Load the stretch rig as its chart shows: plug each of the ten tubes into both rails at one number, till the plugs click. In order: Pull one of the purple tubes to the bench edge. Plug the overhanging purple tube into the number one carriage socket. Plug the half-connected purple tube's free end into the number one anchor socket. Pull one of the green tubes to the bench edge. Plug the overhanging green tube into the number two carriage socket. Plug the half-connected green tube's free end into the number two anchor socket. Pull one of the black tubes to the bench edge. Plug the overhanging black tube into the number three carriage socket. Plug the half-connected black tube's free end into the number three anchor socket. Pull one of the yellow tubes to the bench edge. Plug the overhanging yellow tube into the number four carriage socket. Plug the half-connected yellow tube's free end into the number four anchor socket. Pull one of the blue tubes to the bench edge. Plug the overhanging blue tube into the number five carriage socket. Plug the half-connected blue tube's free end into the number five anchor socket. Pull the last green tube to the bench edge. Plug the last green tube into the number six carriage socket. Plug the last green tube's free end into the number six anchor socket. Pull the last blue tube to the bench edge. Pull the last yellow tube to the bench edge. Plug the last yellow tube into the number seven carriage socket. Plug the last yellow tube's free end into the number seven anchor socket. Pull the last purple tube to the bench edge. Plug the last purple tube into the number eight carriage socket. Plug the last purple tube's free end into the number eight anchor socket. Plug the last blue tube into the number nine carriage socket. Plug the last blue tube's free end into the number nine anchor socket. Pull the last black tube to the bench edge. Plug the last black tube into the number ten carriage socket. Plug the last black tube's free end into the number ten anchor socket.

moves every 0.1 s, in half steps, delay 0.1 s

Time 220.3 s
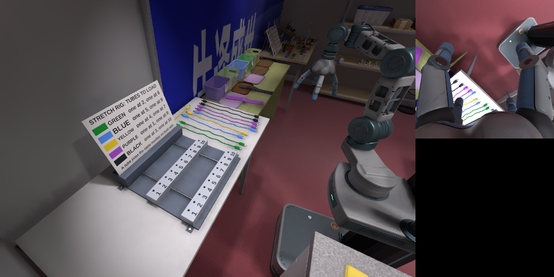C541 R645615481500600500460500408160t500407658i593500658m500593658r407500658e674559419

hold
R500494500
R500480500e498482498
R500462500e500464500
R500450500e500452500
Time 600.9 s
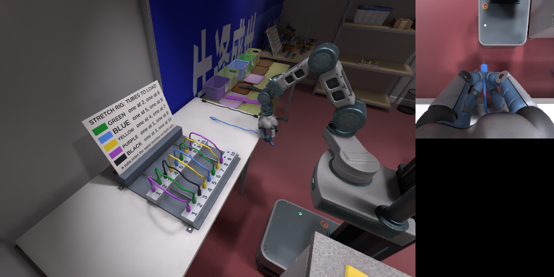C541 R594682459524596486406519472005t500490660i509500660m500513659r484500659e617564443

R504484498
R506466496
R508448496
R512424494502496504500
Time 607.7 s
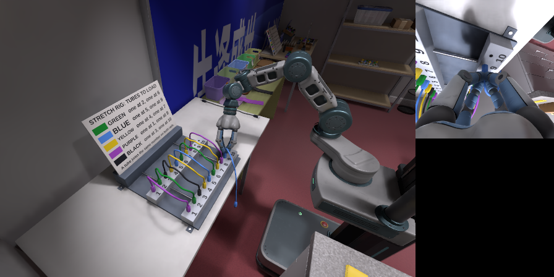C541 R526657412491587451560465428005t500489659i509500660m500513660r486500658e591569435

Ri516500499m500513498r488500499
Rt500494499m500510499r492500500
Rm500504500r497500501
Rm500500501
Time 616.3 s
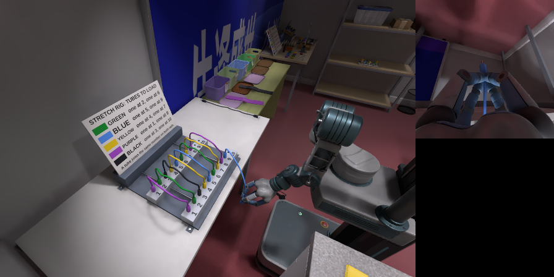C541 R554702377437577506439455435002t500491657i508500659m500512659r487500659e606580367

R535382549502478490500e553362643
R527378556502474488500e587368687
R521374560502472490500e627394690
R511374562500470492500e649426659
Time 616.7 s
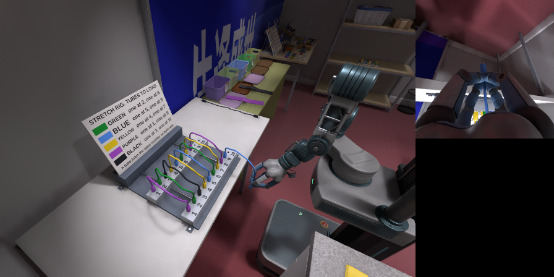C541 R561681386442581500445460427002t500491657i508500659m500512659r487500659e616560391

R495378562498472492500e644456612
R469386567498476494500e603480566
R445400573500482496500
R417420575500488498500
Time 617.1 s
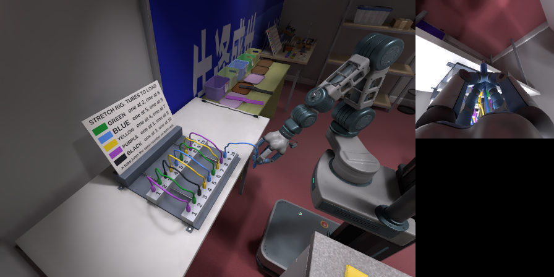C541 R561656398447584489457462418002t500491657i508500659m500512659r487500659e643549416

R395436576498494498500
R383452572
R379466566500500500500
R377482556502500500500
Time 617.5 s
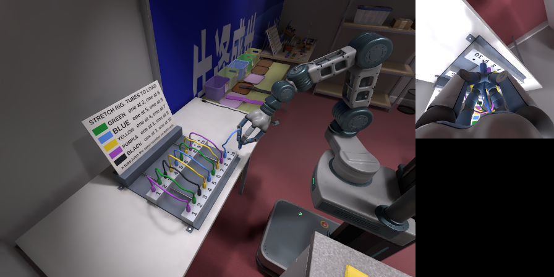C541 R541642414449585485461462416002t500491657i508500659m500512659r487500659e636550421

R377494548
R377508540502500500500t500518489i470500478m500468478r532500479
R377516534500502498500t500519488i469500477m500467477r533500478e388554520
R381522530m500466477
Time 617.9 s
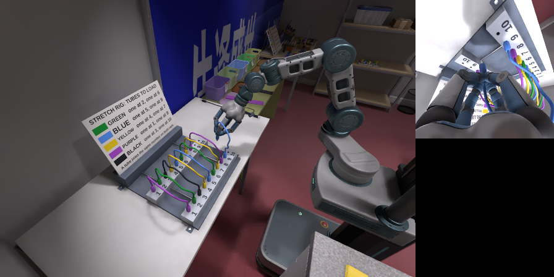C541 R516641424451586486461464415002t500491657i508500659m500512659r487500659e613557426

R390524528502502500500
R424534517
R460540509
R490528504
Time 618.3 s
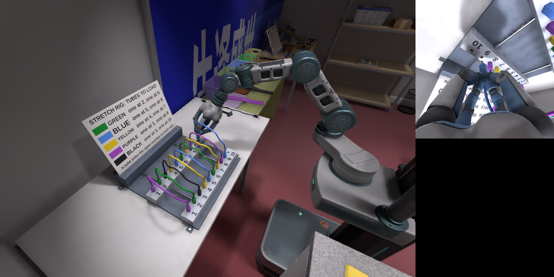C541 R494646430453587486460465415002t500491657i508500659m500512659r487500659e593568428

R498510502
hold
hold
R496508494
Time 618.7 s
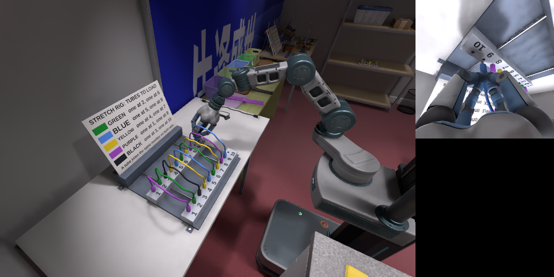C541 R493650431452587487460465416002t500491657i508500659m500512659r487500659e591570429

R492516490
R490520490
R492516496
R496512506
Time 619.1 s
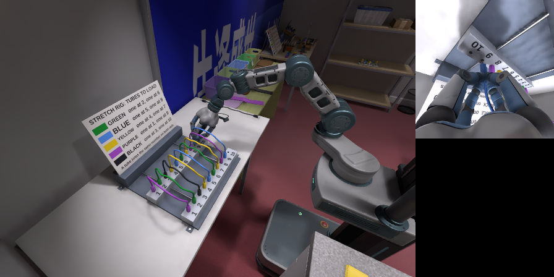C541 R491652429451586487460465416002t500491657i508500659m500512659r487500659e589571428

R502512510
R506518510
R504528506
R502536504
